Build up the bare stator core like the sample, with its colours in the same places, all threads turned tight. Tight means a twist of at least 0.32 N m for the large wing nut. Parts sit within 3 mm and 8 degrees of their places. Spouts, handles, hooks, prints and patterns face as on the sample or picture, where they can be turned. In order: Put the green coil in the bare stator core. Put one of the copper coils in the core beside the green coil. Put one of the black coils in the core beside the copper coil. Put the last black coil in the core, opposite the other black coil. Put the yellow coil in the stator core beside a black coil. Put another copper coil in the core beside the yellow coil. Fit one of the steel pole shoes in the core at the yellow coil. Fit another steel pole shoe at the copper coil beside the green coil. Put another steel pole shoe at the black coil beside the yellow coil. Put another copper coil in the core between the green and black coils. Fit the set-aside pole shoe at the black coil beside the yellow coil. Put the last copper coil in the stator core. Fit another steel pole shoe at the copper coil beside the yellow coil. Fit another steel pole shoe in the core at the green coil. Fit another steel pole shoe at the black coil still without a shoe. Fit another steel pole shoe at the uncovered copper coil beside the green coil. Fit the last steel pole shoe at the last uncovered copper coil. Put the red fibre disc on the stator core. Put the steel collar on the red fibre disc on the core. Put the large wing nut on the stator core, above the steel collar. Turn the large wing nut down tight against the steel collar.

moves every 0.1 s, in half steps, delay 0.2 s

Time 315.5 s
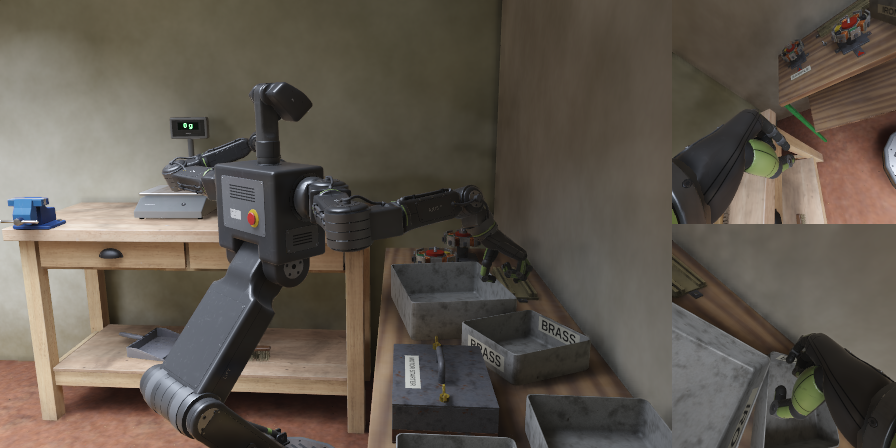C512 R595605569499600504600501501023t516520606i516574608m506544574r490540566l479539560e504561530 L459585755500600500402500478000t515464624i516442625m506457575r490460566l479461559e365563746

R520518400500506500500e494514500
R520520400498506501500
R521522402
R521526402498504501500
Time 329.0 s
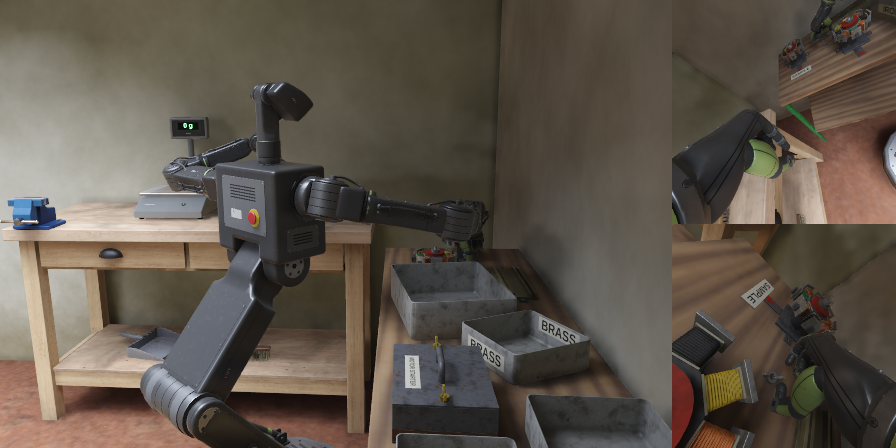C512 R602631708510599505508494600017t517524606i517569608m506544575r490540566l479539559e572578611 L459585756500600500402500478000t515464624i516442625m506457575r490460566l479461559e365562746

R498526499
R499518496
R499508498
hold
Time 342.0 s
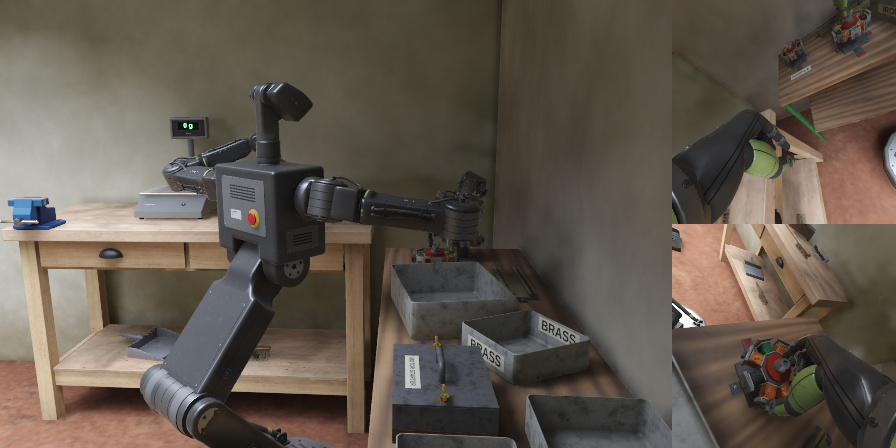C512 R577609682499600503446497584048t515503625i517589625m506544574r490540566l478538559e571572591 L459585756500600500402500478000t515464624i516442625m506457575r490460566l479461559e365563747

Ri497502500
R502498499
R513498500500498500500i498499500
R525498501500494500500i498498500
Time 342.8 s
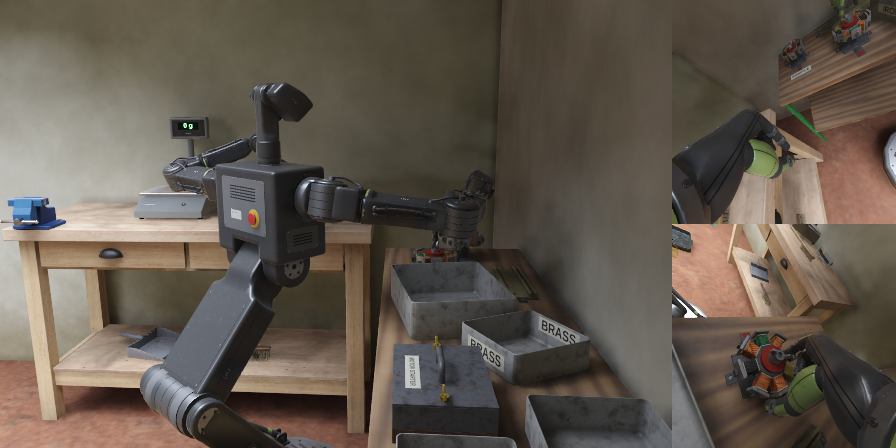C512 R582609682500600502441498581050t515503625i515594625m506544574r490540566l478538559e572571594 L459585756500600500402500478000t515464624i516442625m506457575r490460566l479461559e365563747

R508498470500492500500i500493500
R498498471500490500500
R488498474500490500500i501492501
R479500477501488502500i503493501
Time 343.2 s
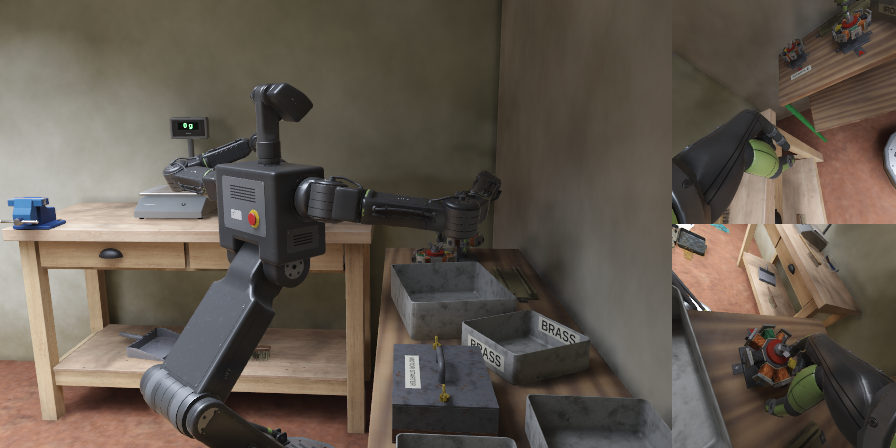C512 R584609678500600502436498577051t515503625i513595624m506544574r490540566l478538559e572571593 L459585756500600500402500478000t515464624i516442625m506457575r490460566l479461559e365563747

R471500486499488502500i503494501
R470500498498488501500i503499501
R472502511498488501500
R479502519498488501500i503504500
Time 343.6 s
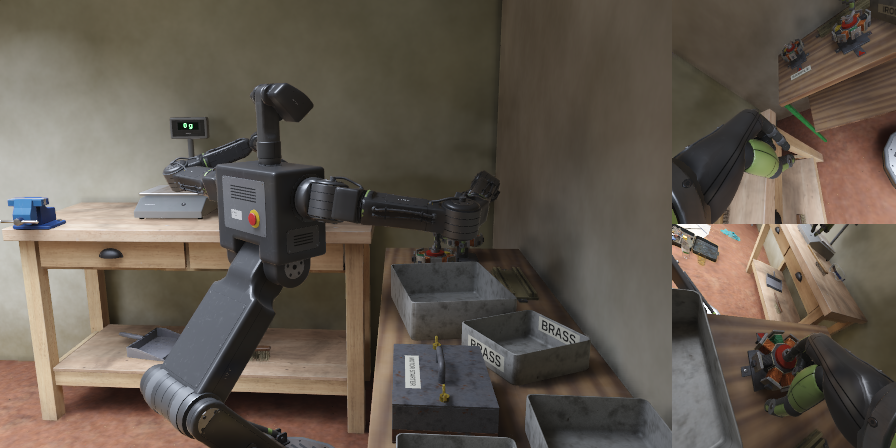C512 R580609675500600503430498572046t515503625i513585625m506544574r490540566l478538559e571571591 L460585756500600500402500478000t515464624i516442625m506457575r490460566l479461559e365563747

R485502525500488500500i502505500
R493500531499490498500i502507500
R503500530499490498500i500507499
R513500529500490500500i499507499
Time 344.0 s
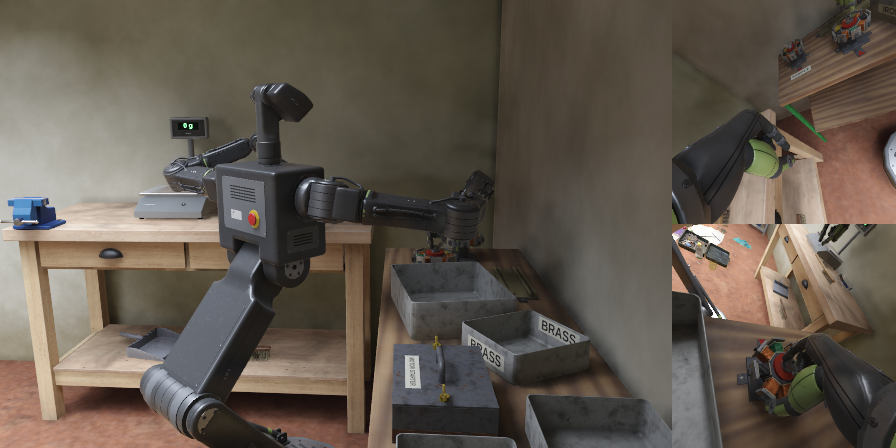C512 R577609679499600503424498565046t515503625i517585626m506544574r490540566l478538559e572572595 L460585756500600500402500478000t515464624i516442625m506457575r490460566l479461559e365563747

R520500525500490500500i499507499
R526498517500490500500i498505499
R530498508500490500500i498503499
R531496499500490500500i497500500
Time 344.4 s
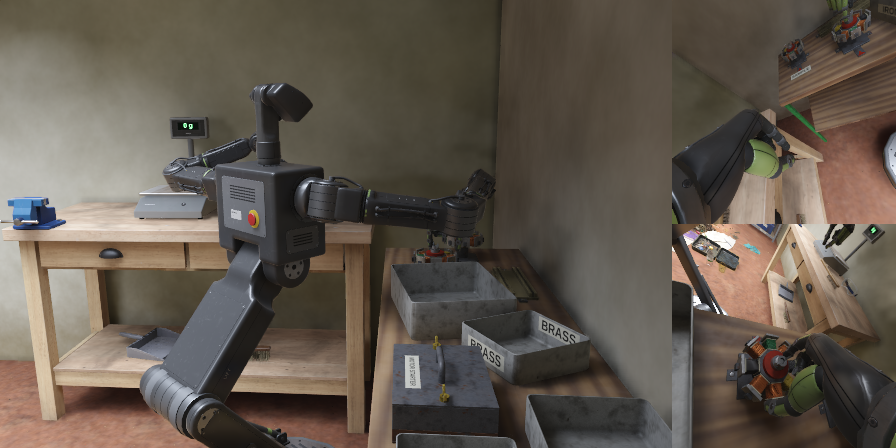C512 R580609685499600502419498559050t515503625i518593625m506544574r490540566l478538559e573572604 L459585756500600500402500478000t515464624i516442625m506457575r490460566l479461559e365563747

R528496489499492498500i497498500
R521498481499492498500i497495501
R513498475500490500500i497493501e500490494
R506498471500490500500i499491501
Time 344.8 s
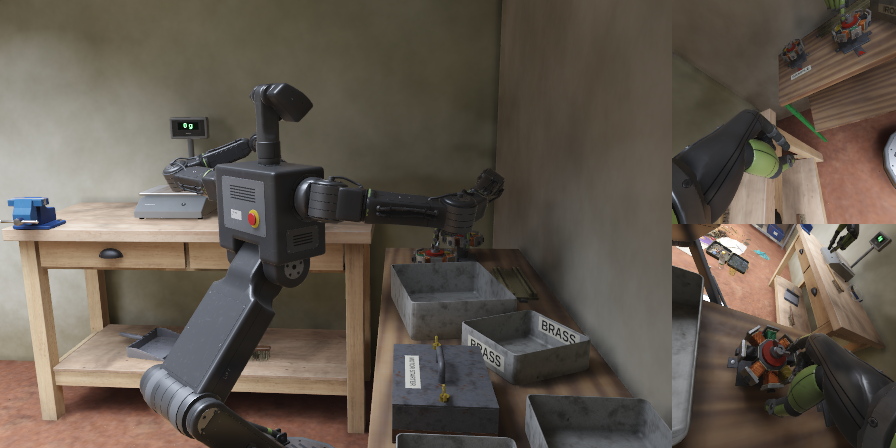C512 R586609684500600502415499553052t515503625i516598624m506544574r490540566l478538559e573572609 L459585756500600500402500478000t515464624i516442625m506457575r490460566l479461559e365563747

R498498471500490500500i501490501
R488500472500490500500i503490501
R476500476500488500500i503493501
R473500487500488500500i503496501
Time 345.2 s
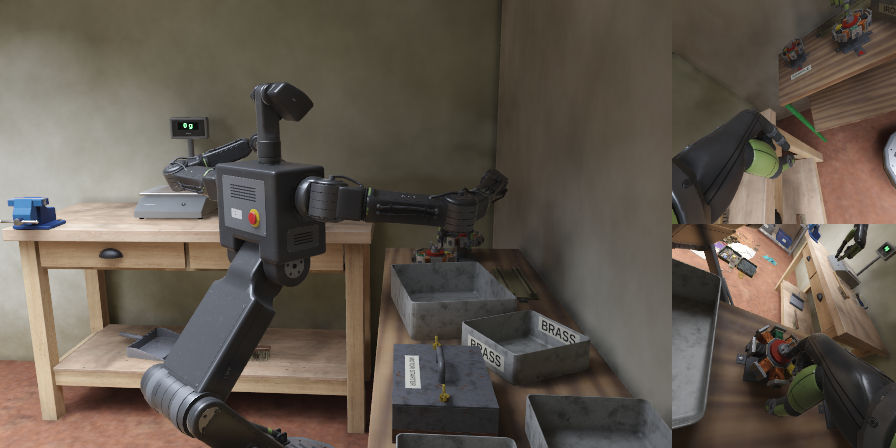C512 R587609681500600503412498548049t515503625i512592625m506544574r490540566l478538559e573571607 L459585756500600499402500478000t515464624i516442625m506457575r490460566l479461559e365563746

R473500500498488501500i503500501
R472502511498488501500i503503500
R477502520500490500500i502505500
R483502526500490500500i501507500
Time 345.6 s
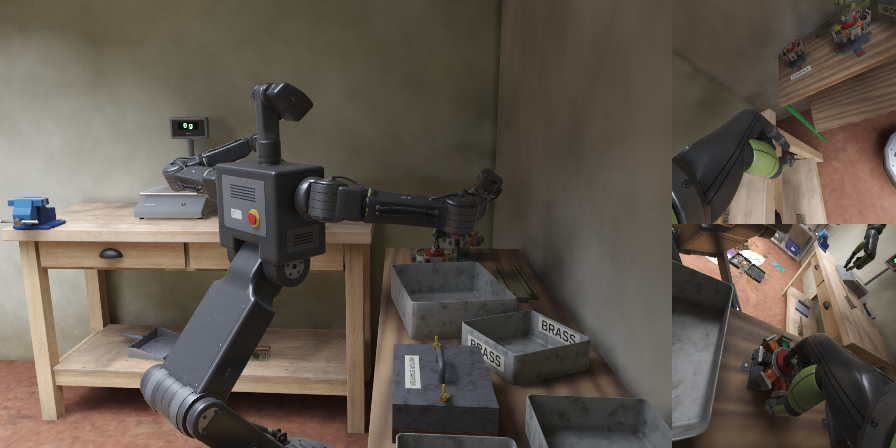C512 R581609679500600503408499540045t515503625i515583626m506544574r490540566l478538559e573571605 L460585756500600500402500478000t515464624i516442625m506457575r490460566l479461559e365563746

R492500530500488500500i500508500
R502498533499490498500i499509499
R510498533499490498500
R519498528500490500500i498505499
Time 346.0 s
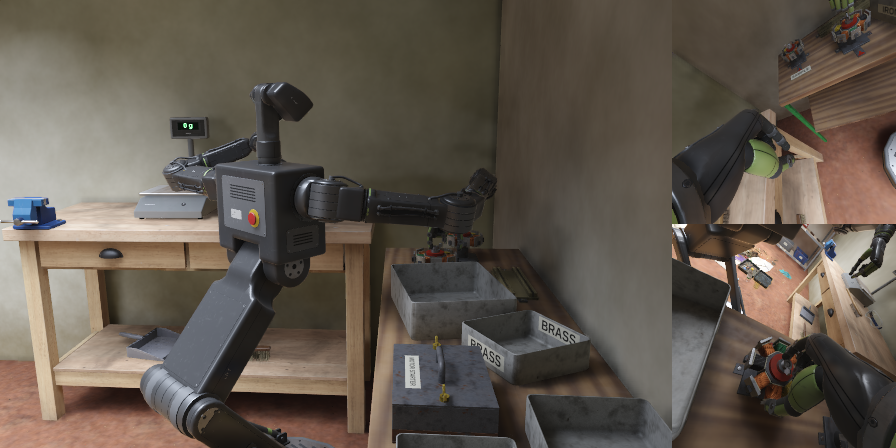C512 R579609683499600503406498533047t515503625i518587626m506544574r490540566l478538559e573572611 L460585756500600500402500478000t515464624i516442625m506457575r490460566l479461559e365563747

R525496520500492500500i498503499
R528496510502492499500i497500499
R529498498502490499500i497497500
R528498489499490498500i496495500
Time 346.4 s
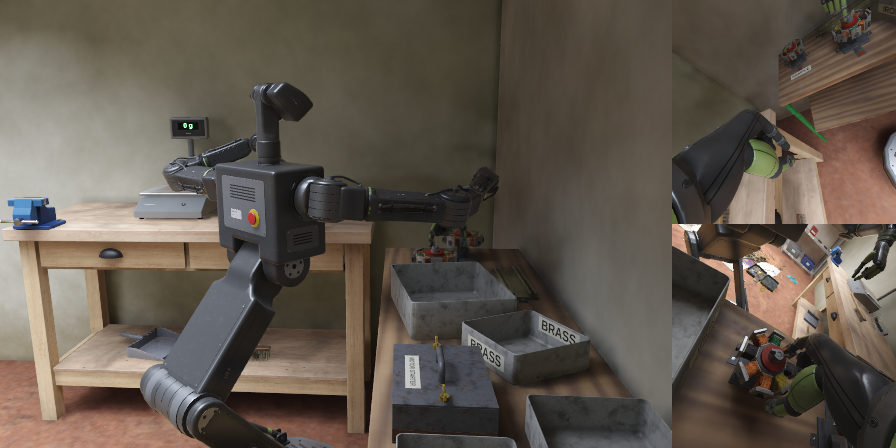C512 R583609689499600502403499525051t515503625i517596625m506544574r490540566l478538559e572571621 L459585756500600500402500478000t515464624i516442625m506457575r490460566l479461559e365563746

R521496481499492498500i497493501
R513496475500492500500i499491501
R507498475500490500500i501490502
R502498480500490500500i502491502
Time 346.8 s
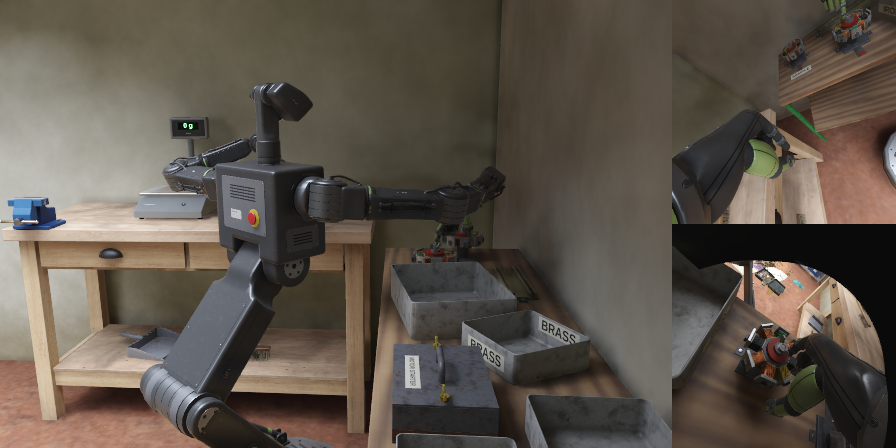C512 R588609687500600502402499518051t515503625i512596624m506544574r490540566l478538559e571569625 L459585756500600500402500478000t515464624i516442625m506457575r490460566l479461559e365563746

R502496485i503492501
R502496491
R500496494500498500500i503497500
hold
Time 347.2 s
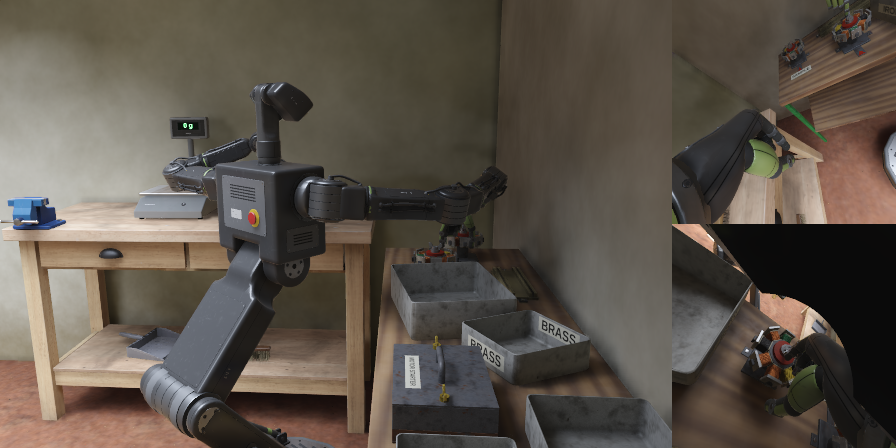C512 R588609685500600503401499513047t515503625i513587625m506544574r490540566l478538559e572569624 L459585756500600500402500478000t515464624i516442625m506457575r490460566l479461559e365563746

Ri502501501
hold
Ri502502500
Ri502503500
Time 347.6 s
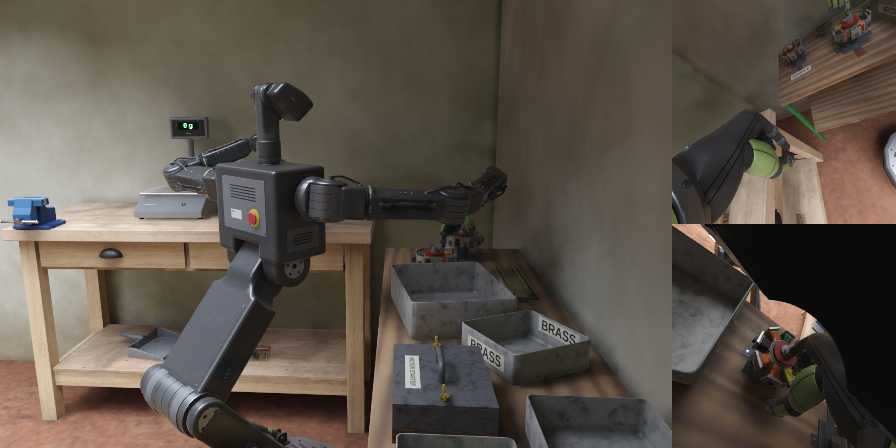C512 R588609684500600503401499512047t515503625i515586626m506544574r490540566l478538559e572569624 L459585756500600500402500478000t515464624i516442625m506457575r490460566l479461559e365563746

hold
Ri501503500
hold
Ri500503499
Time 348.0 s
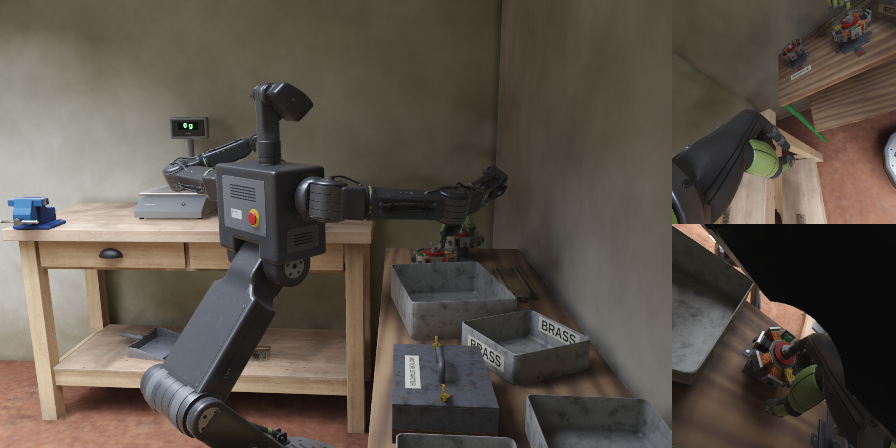C512 R588609684499600503401499512047t515503625i516588626m506544574r490540566l478538559e572569624 L459585756500600500402500478000t515464624i516442625m506457575r490460566l479461559e365563746

R499494498t501504496i499495489
R499486498t501510489i500490482
R484480501t500511483i500490484
R457482509t500509486i501491492e504496484
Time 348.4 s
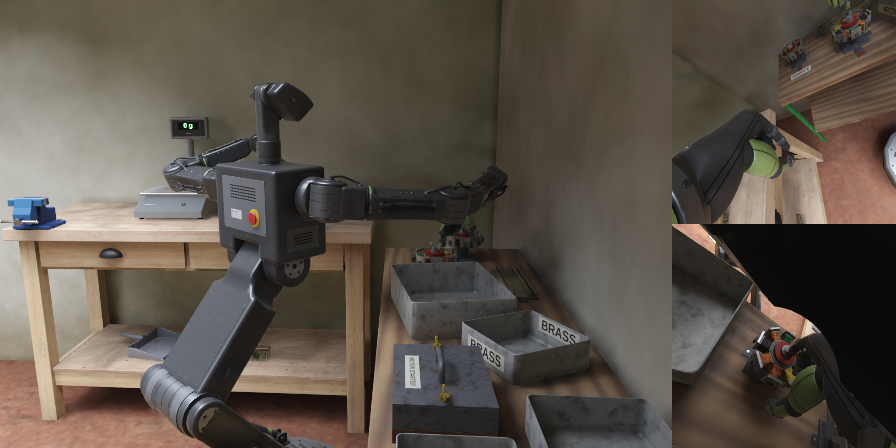C512 R588609684499600502401499512045t515505624i516586623m506544574r490540566l478538559e572569624 L459585756500600500402500478000t515464624i516442625m506457575r490460566l479461559e365563746

R437488513t500509492i501490498e504500480
R429494515t501510498i501495500e502504480
R443498513500500500500t501504499i501495500e500506487
R472500504t500501500e500508500
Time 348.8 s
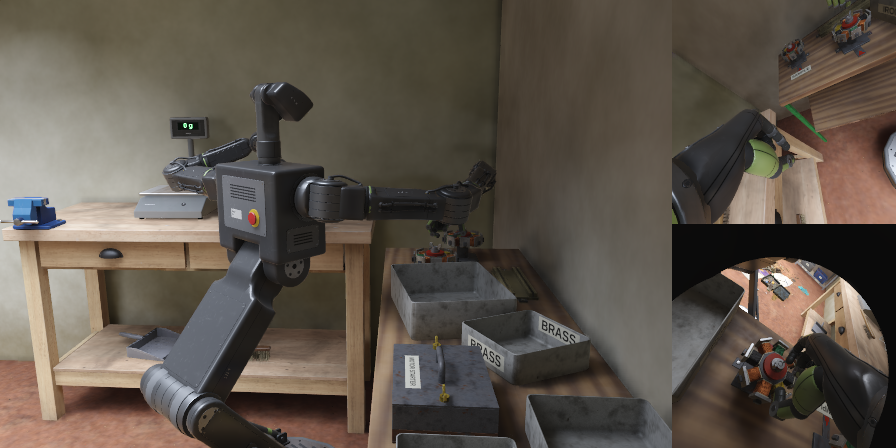C512 R578605686500600502401499512022t516520607i517570607m506544574r490540566l478538559e572568621 L459585756500600500402500478000t515464624i516442625m506457575r490460566l479461559e365563746

Rt500499500i500497500e499502498
Rt500503500
Ri499500500
R499496498t500502499i500497499m500500499r500500499l500501500
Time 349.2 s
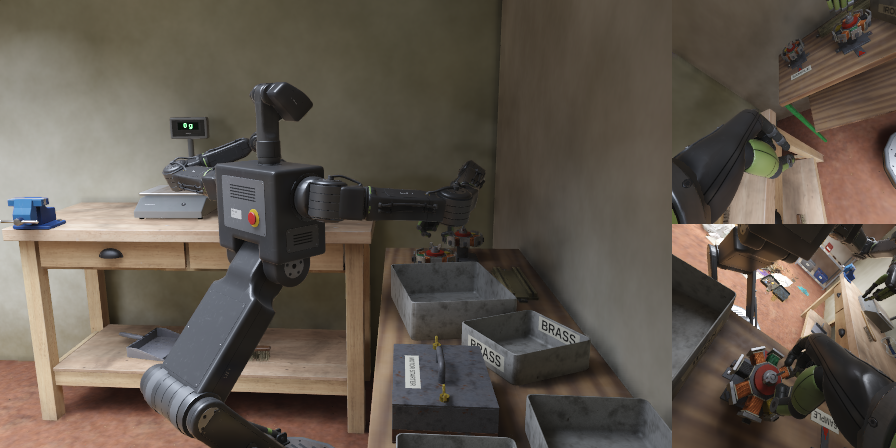C512 R573605688500600502401500512017t517523606i517567607m506544574r490540566l478538559e572569619 L459585756500600500402500478000t515464624i516442625m506457575r490460566l479461559e365562747

Rt501502500i500500501m499500500r500501500
R499498498502490499500t500502500i500498500
R498498494502474499500t500501500i500501500m500500501r500500501
R498506494500472500500e497490518
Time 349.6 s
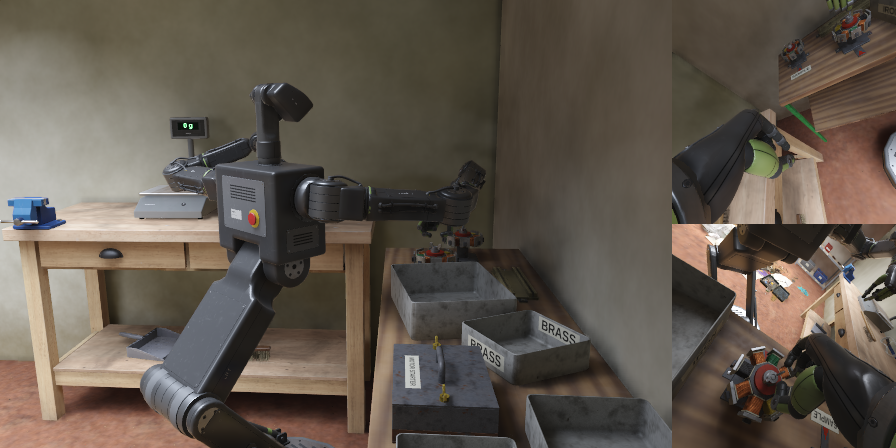C512 R573605688500600502401499512013t517526606i517565607m506544574r490540566l478539559e573569619 L459585756500600500402500478000t515464624i516442625m506457575r490460566l479461559e365563747

R499520496i500501500
R499526498
R499530496
R499524496
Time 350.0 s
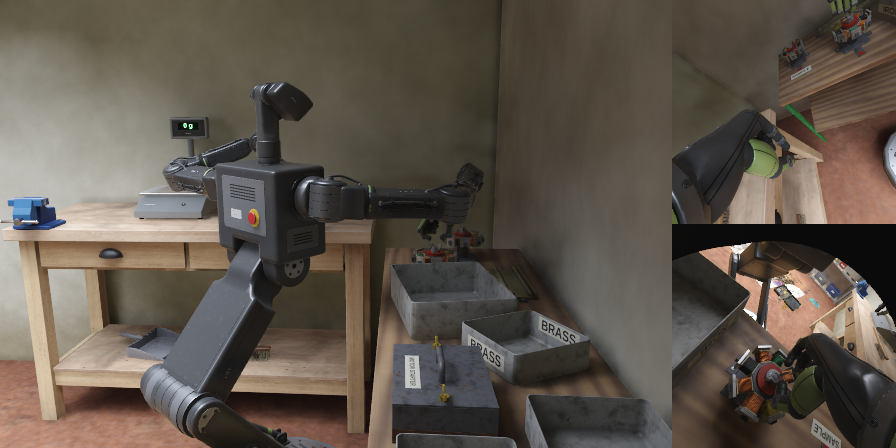C512 R573608688500600503400500497012t517528606i517566608m506544574r490540566l478539559e572568622 L459585756500600500402500478000t515464624i516442625m506457575r490460566l479461559e365562746

R501516496502500499500e501502498
R501508498502516499500t500504500i500495500e503498482
R499502498500546500500
R499500496500568500500t501504500i501495500
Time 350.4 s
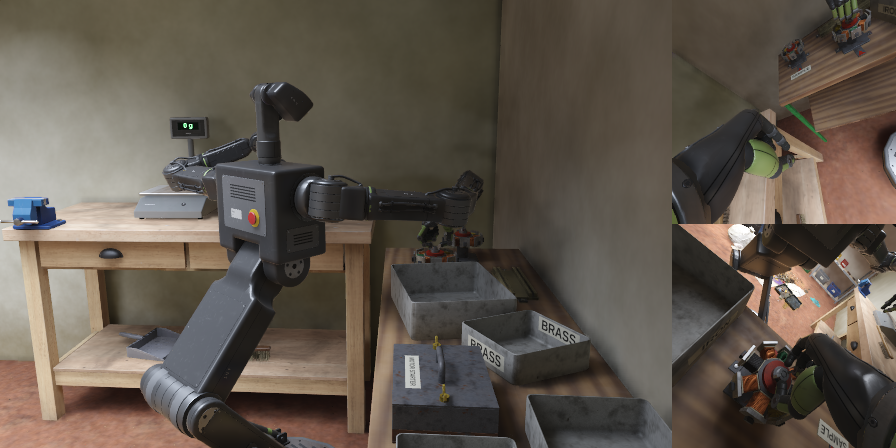C512 R573613687500600503400500498012t517528606i517566608m506544574r490540566l478539559e572570622 L459585756500600500402500478000t515464624i516442625m506457575r490460566l479461559e365562746

R501500496502576499500i501495500
R501500496502576501500t501500499i500497498r500500499
R501502496501576502500t502508496i501491495m500500497r500500497l501500498e498498430
R501502496501576502500t503515493i503485491
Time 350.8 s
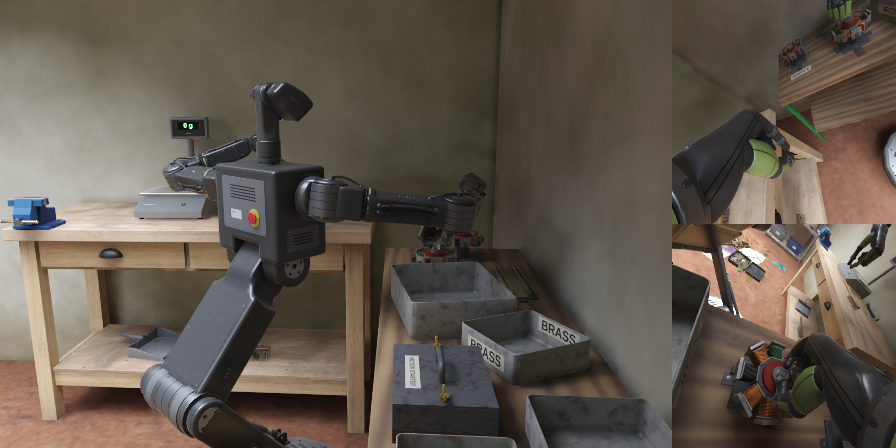C512 R573613687501600503411499546007t516531606i518562608m506544574r490540566l478539559e573572610 L459585756500600500402500478000t515464624i516442625m506457575r490460566l479461559e365563746

R501500496500576500500t503517491i503484490m500500497r500500497l501500497
R499500496500576500500t503518491i503482489m500500497r500500497
R498502494502576501500t504518491i502481489m500500497r500500497l500500498e491486448
R498502494502576501500m500500497r500500497l500500498
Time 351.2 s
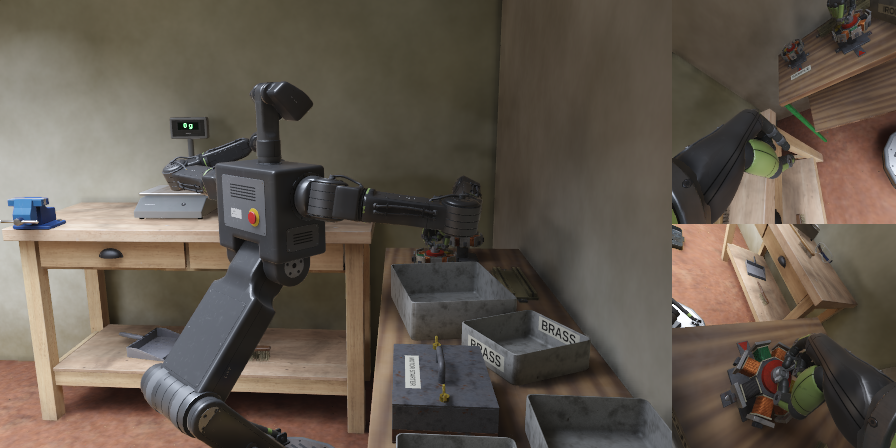C512 R574613687500600502450498587005t516532606i521561608m506544571r490540563l479539556e572571595 L459585756500600500402500478000t515464624i516442625m506457575r490460566l479461559e365562746

R499502496500576500500m500500497r500500497l500501498
R501502496500576500500
R501502496500578500500t506518490m500500497r500501497l500501498
R501500496500578500500
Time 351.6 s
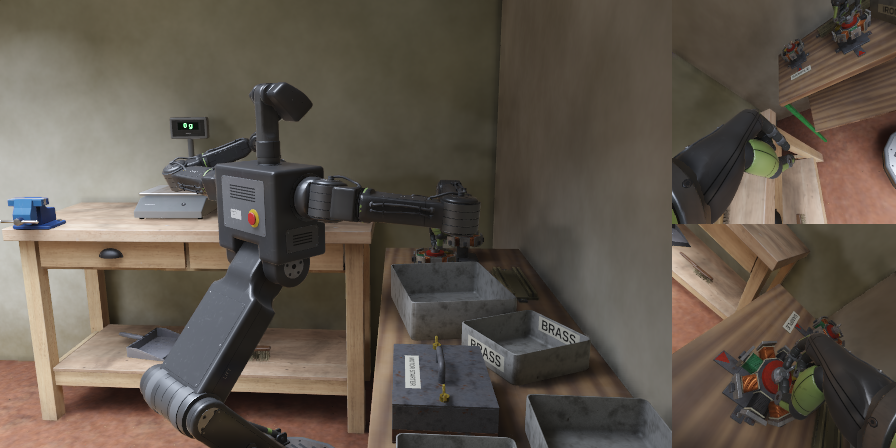C512 R573613687500600503505497600005t515532606i518561608m506544567r490540559l479540554e570568586 L459585756500600500402500478000t515464624i516442625m506457575r490460566l479461559e365563747

R501500498500576500500
R501500498500560500500m500501498r499501499l500501499e507500525
R501498498502530499500t505517491i503482489l500501499
Rt505516492i503483490r500501499l500501499
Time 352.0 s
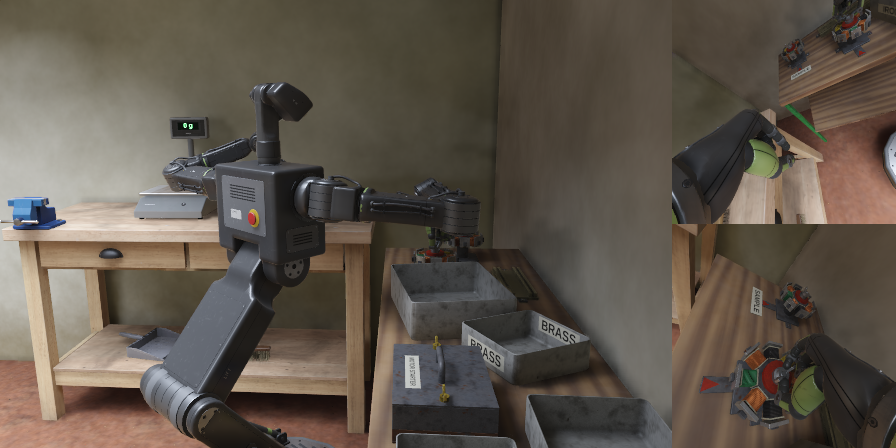C512 R573613686500600503557498582005t515532606i518561608m506544564r490541557l478541552e570568587 L459585756500600500402500478000t515464624i516442625m506457575r490460566l479461559e365563747

Rt505513494i502486492m500501499r500501499
Rt505511495i502487493
R501500498500516500500t505514493i503485491r500501499
R501498498500544500500t505516491i503483489
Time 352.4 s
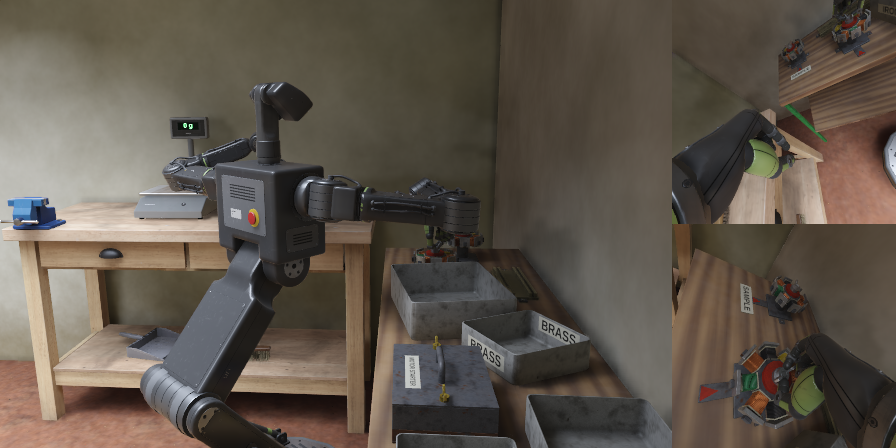C512 R573613686500600504562497578006t516532606i518561609m506545563r490542556l478542551e571568589 L459585756500600500402500478000t515464624i516442625m506457575r490460566l479461559e365562746

R499498498500562500500t505518490i503481488r500501500
R499498498500568500500t505516491i502483489e510502560
R499498498500570500500t505518490i503482488
R501496498501572502500t504514493i503485491
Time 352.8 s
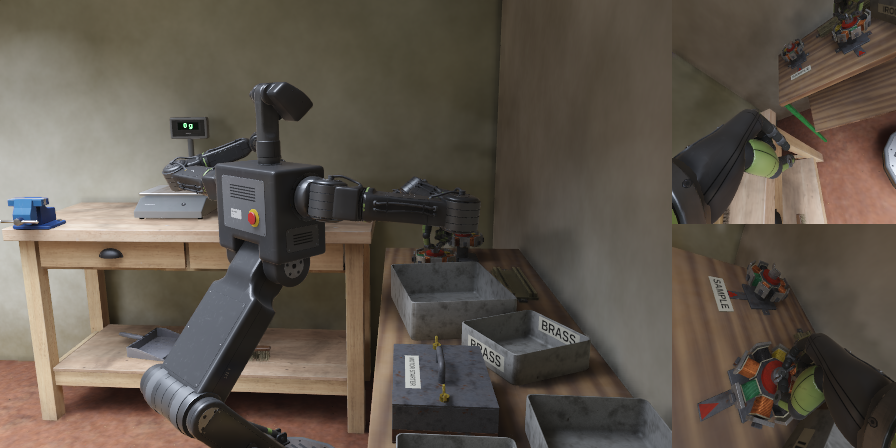C512 R573613686500600503581498558006t516532606i519561609m506546562r490543555l478542551e572569595 L459585756500600500402500478000t515464624i516442625m506457575r490460566l479461559e365562746

R501496498502570501500t505514493e502498568
R501496498502570499500t506516491i504483489e500480569
R501496496500554500500t507518490i504482488e498474555
R501496496500528500500t507515492i503485490m500499501
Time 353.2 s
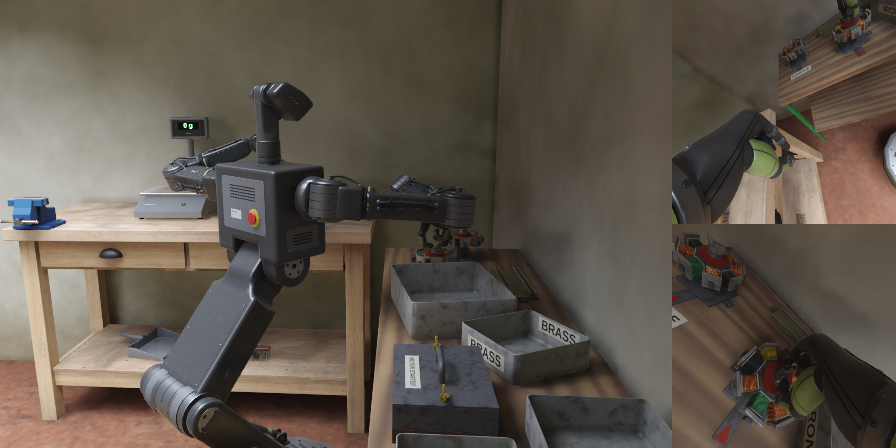C512 R572614686500600503600500503006t515532607i518561609m506546562r490543556l478542551e573569609 L459585756500600500402500478000t515464624i516442625m506457575r490460566l479461559e365562746

Rt508513493i503486492m500499502r500500501l501499501
Rt507512494i501488493m500499502r500499502l501499502
hold
R501496498500516500500t508512494m500500502r500499502e500486513
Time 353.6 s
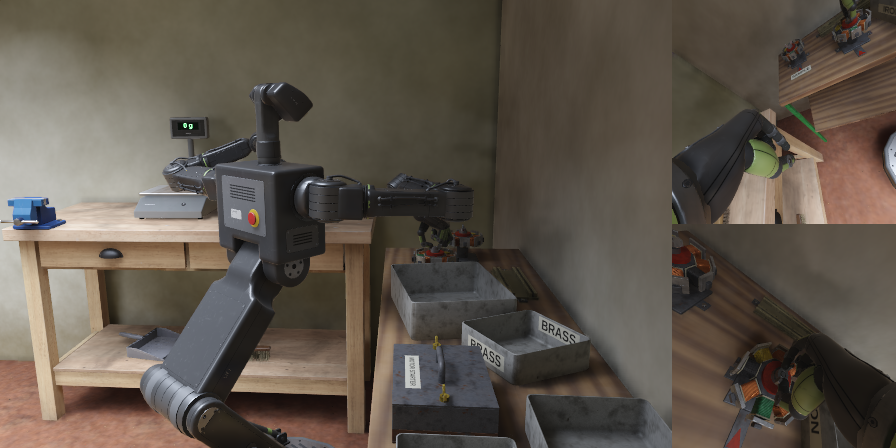C512 R572614686500600503599500485005t515532607i520560609m506545564r490543556l478542551e573566616 L459585756500600500402500478000t515464624i516442625m506457575r490460566l479461559e365563747

R501496496501542502500t508509496i501491495m500500502l500499501e498468536
R500496494501560502500e492458550 Le501500502
R500496494500568500500e488454556
R498496494500568500500t511510495i502490495m500500502r500500501l500500501e486452550
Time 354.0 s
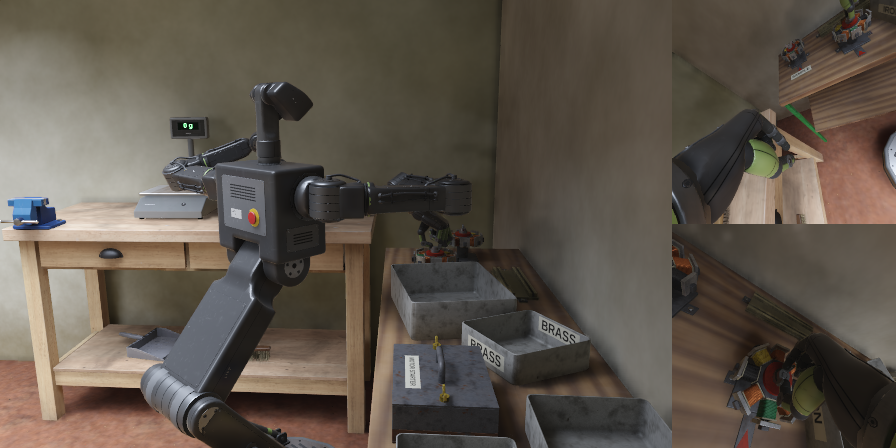C512 R572614687500600504594502466005t511532607i518560609m506544566r490542559l479541553e573563619 L459585756500600500402500478000t515464624i516442625m506457575r490460566l479461559e365562746

R498496492501568502500t508510495i502489494e483456549
R498496492501554502500e486470538
R496496495498528501500t510512494i501488493e492486521
hold
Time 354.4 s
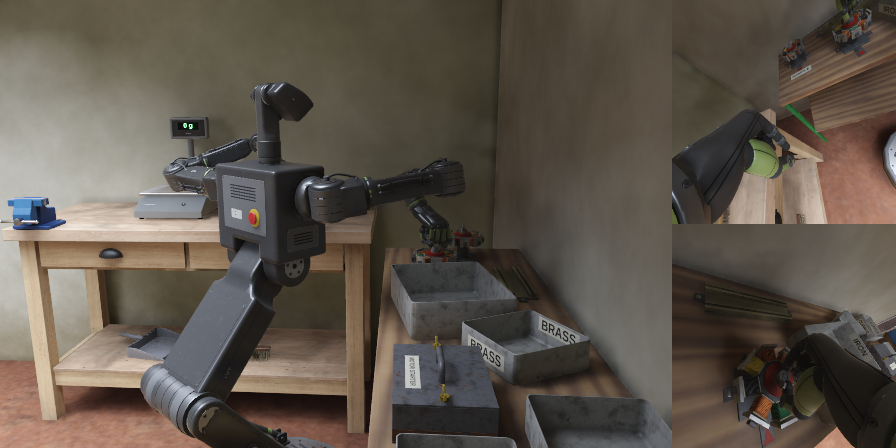C512 R573614687500600504568502427004t507532607i519559609m506544568r490542560l478540554e570553630 L460585756500600500402500478000t515464624i516442625m506457575r490460566l479461559e365563746

R496496493501504502500t512513494i502487492m500500499
R496496493501504502500
R496496495500496500500t506507497i501493496e498488501
R499496496500478500500t498500500i499500500m500500501e496468495
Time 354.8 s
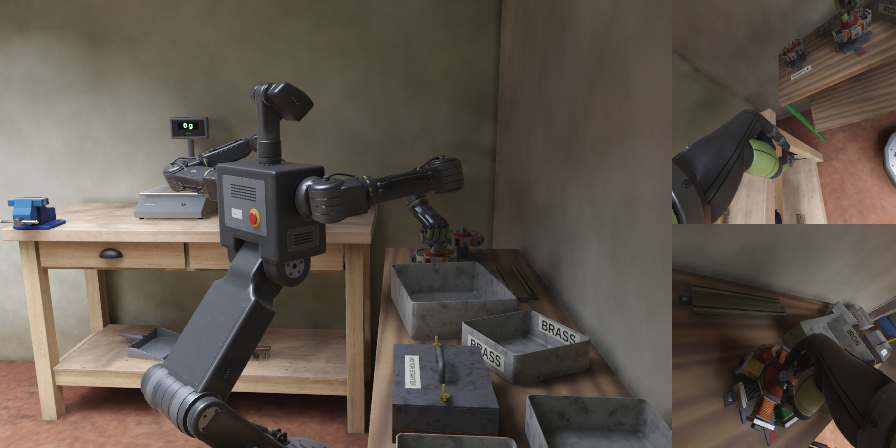C512 R573614687500600503563502423004t508532607i520559610m506544567r490542560l478540554e569551632 L459585756500600500402500478000t515464624i516442625m506457575r490460566l479461559e365563746

R499496496501466502500t498498500i499503500e495456489
R498498494499462502500t498495501i499505500
R498500494499464502500t502492499i499511499m500500502r500499502l500500501e501482481
R499500496500472500500t506496499i498510498m500499504r500500502l500500502
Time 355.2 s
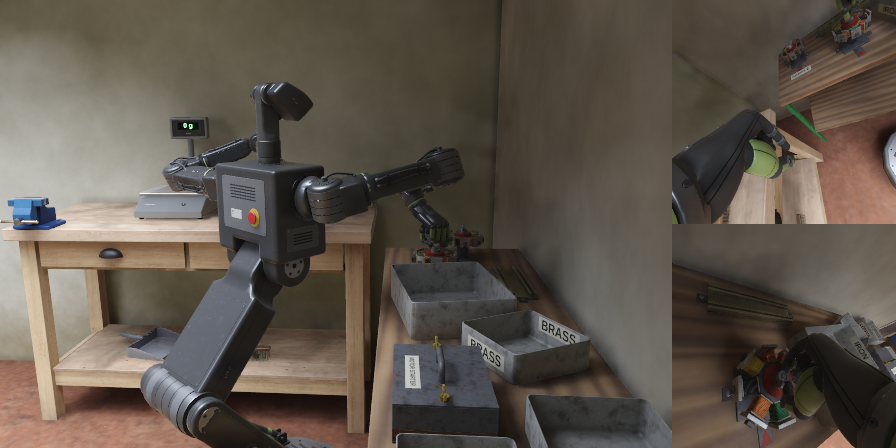C512 R573613686501600503576502435006t506531607i519560610m506544568r490542560l478540554e569546630 L459585756500600500402500478000t515464624i516442625m506457575r490460566l479461559e365562746

R501492498502482499500t508500499i498506498r500500503
R499482498t507502500i499499499m500500503l500500502
R499476498i500497500m500500502r500500502
R499478498t503501500i500497500m500500502r500500502l500500502
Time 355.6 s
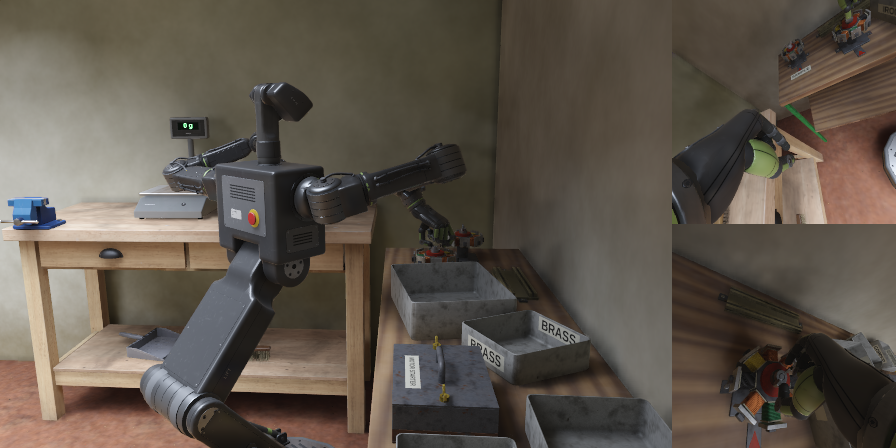C512 R573612686500600503586501450015t513526607i517570608m506543572r490541562l478540556e569543627 L459585756500600500402500478000t515464624i516442625m506457575r490460566l479461559e365563747

R499484498500496500500
R499492498500492500500r500500502
R501498498500482500500r500499502l501499501
R501500498500470500500l501499501
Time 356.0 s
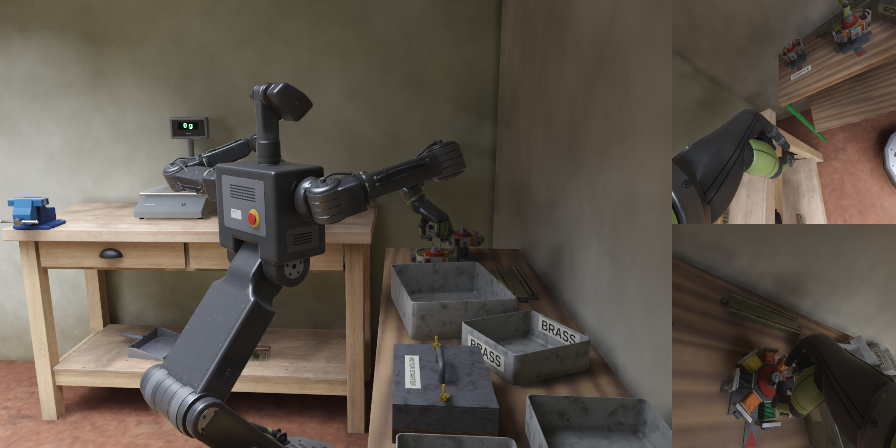C512 R572609686500600503588501452013t517527607i517567607m506543574r490541565l478540558e569541626 L459585756500600500402500478000t515464624i516442625m506457575r490460566l479461559e365563747

R499500498500460500500
R499498496500450500500
R499498498500440500500e505492448
R499500498500430500500
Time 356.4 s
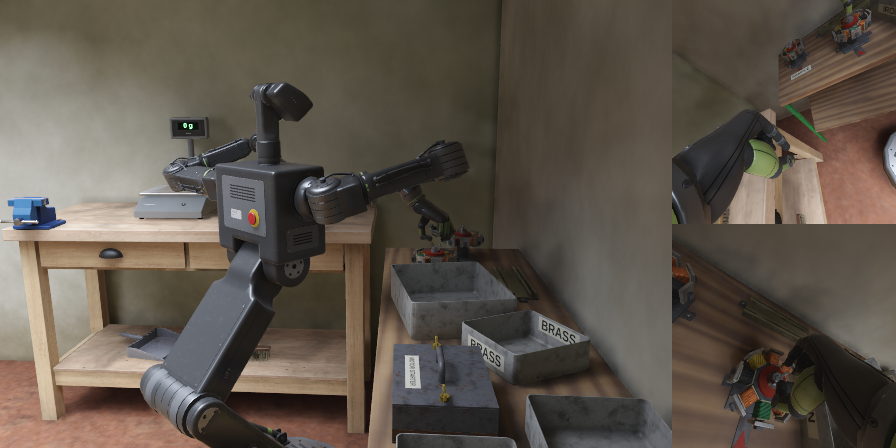C512 R572609687500600503597501475012t517528607i517567607m506543574r490540566l479539559e569541621 L459585756500600500402500478000t515464624i516442625m506457575r490460566l479461559e365563747

R499500498499424498500
R499500498499418498500
R498498501500412500500e499516415
R500500500500406500500
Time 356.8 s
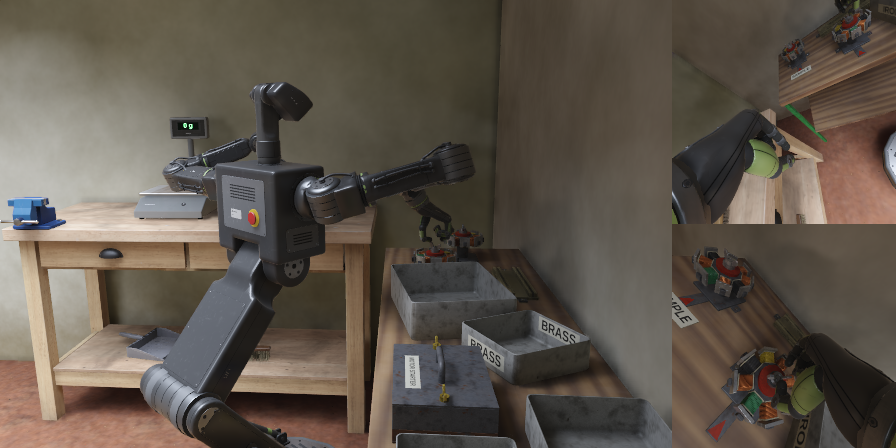C512 R572609687500600502596499529012t517528607i517567607m506543574r490540566l479539559e571541608 L459585756500600500402500478000t515464624i516442625m506457575r490460566l479461559e365563747

R499500498500410500500
R499502498500420500500e491504448
R499502498500426500500
R500498500500428500500
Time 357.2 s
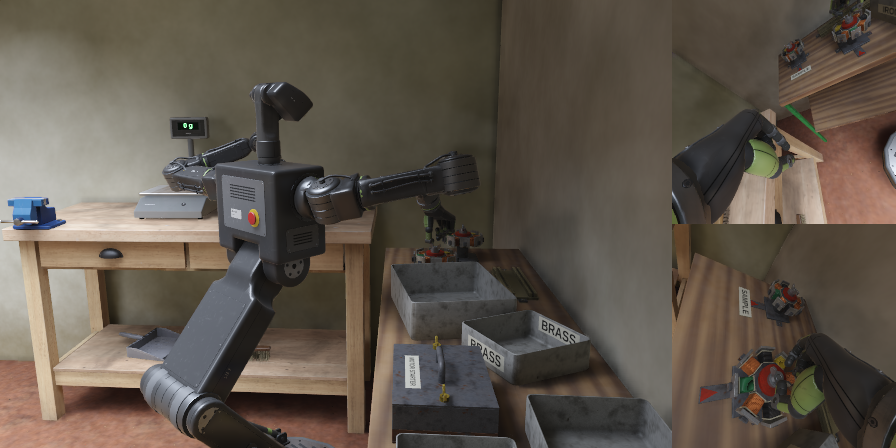C512 R572609687500600502557498582012t517528607i517567607m506543574r490540566l479539559e570545592 L459585756500600500402500478000t515464624i516442625m506457575r490460566l479461559e365563746

R500498500500430500500
R500498500500432500500e506534500
R498500499500428500500e511556509
R498500499500422500500e513564517
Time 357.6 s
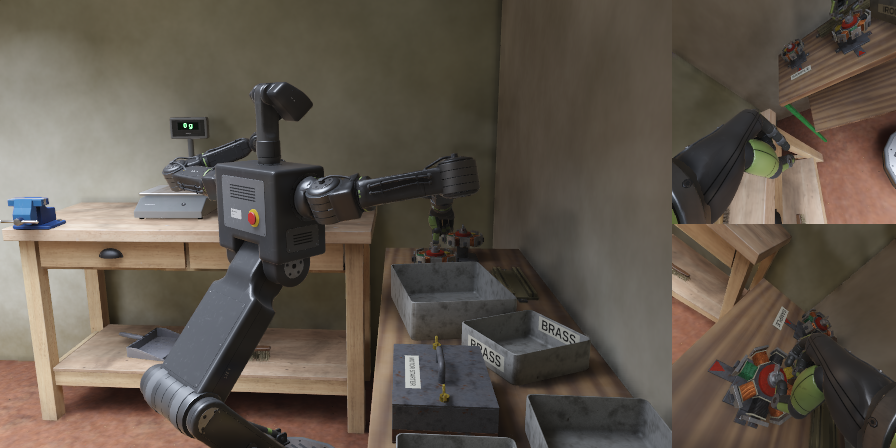C512 R573609687500600503514497599012t517528607i517567607m506543574r490540566l479539559e569546587 L459585756500600500402500478000t515464624i516442625m506457575r490460566l479461559e365563746

R499498498502416499500
R499498498502412499500
R500498500499414498500
R500496500499418498500
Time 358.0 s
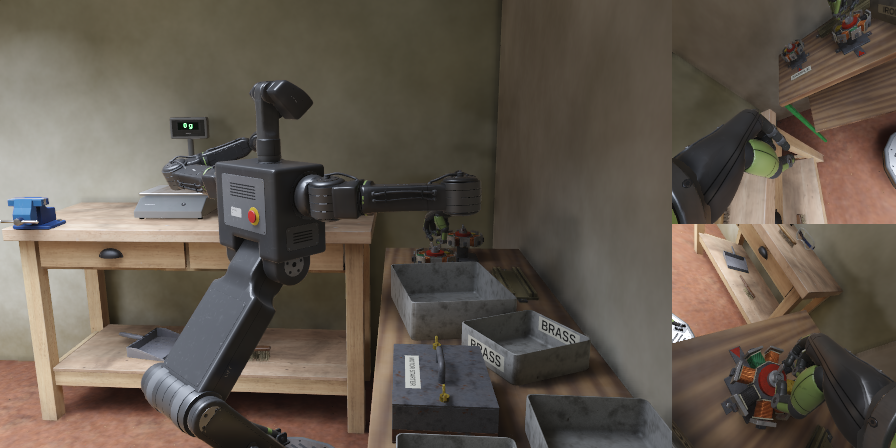C512 R573609687500600503451497587012t517528607i517567607m506543574r490540566l479539559e572558591 L460585756500600500402500478000t515464624i516442625m506457575r490460566l479461559e365561746

R499496498500424500500
R499498498500432500500e501498565 Le500502500
R499498498499442498500
R499496496499452498500
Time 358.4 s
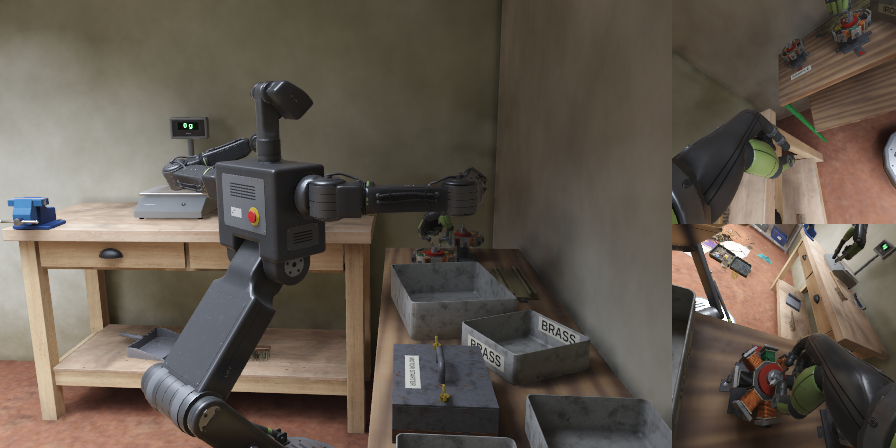C512 R573609687499600503411498545012t517528607i517567607m506543574r490540566l479539559e573561606 L459585756500600500402500478000t515464624i516442625m506457575r490460566l479461559e364562746

R501496496499462498500
R501498498500476500500
R499502498500486500500
R499510498
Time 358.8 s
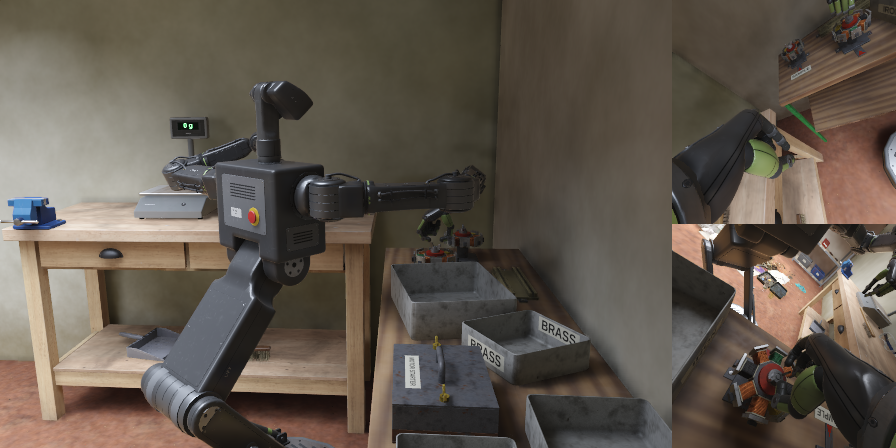C512 R573609687500600503401500513012t517528607i517567607m506543574r490540566l479539559e573560616 L459585756500600500402500478000t515464624i516442625m506457575r490460566l479461559e365562746

R499516498
R499518498
R499516498
R499510498
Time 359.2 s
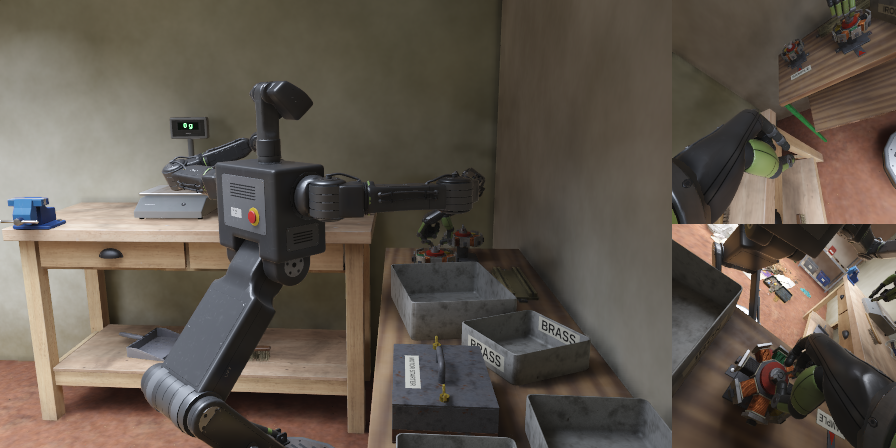C512 R573611687500600503400500509012t517528607i517567607m506543574r490540566l479539559e573562618 L459585756500600500402500478000t515464624i516442625m506457575r490460566l479461559e365562746

R499504498500512500500t501505500i501495500
R499502498500544500500e506496457
R501500496502570499500i500495500
R500500494502580499500t500497499i500495500
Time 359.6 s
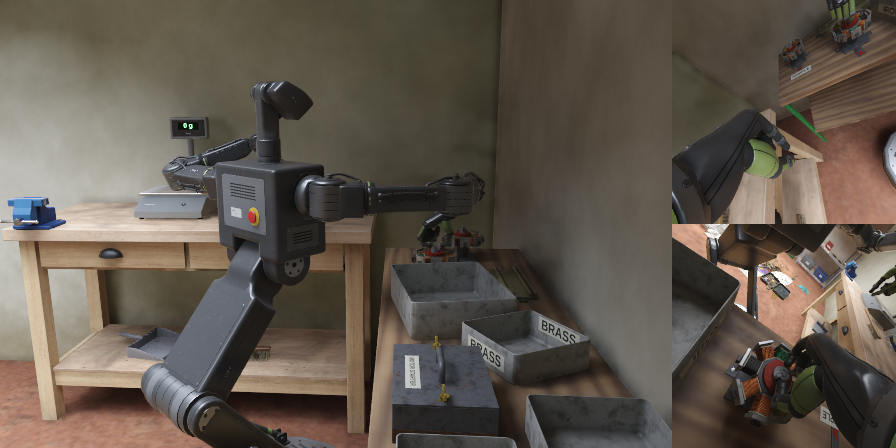C512 R573614688500600503401500517009t517530607i518564608m506543574r490540566l479539559e573563617 L459585756500600500402500478000t515464624i516442625m506457575r490460566l479461559e365562746

R499500496501570502500t502503498i501495498m500500499r500500499
R501500498501540502500t505512494i502488494m500500497r500500497l500500498e500496465
Rt507521490i503483489
Ri503481489m500500497r500500497l501500497
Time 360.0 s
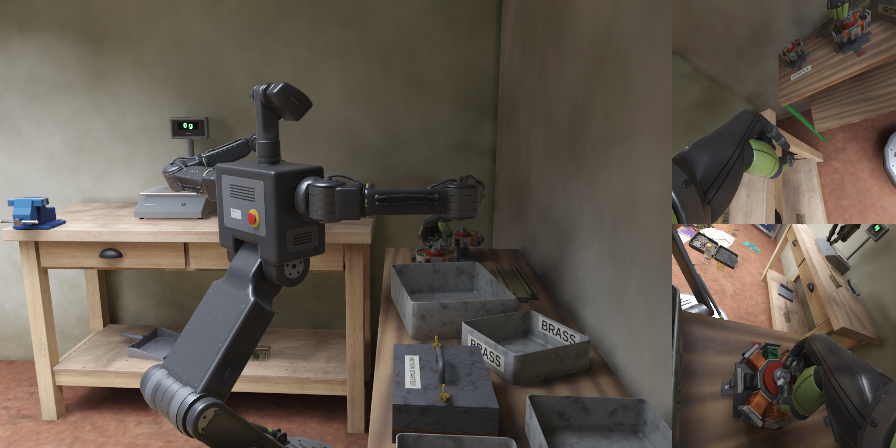C512 R573613687500600503422498563008t511529607i519562608m506543573r490540566l479539559e573563603 L459585756500600500402500478000t515464624i516442625m506457575r490460566l479461559e365563746

Rt509519490m500500497r500500497
R503498497500514500500m500500497l501501498
R503500497500546500500t509519490m500500497r499500497l500500498
R503500497500560500500
